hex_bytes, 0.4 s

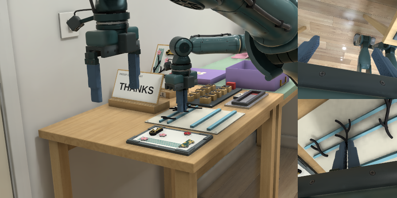R 96 385 1317, 0 100 1, 75 -1 67, 5. L -73 188 798, 0 100 0, 57 0 82, 110. Base. Camera 420, -1 26 97, 100 4 0

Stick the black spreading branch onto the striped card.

68E63B705800802927FFF800800800800800800000800800800
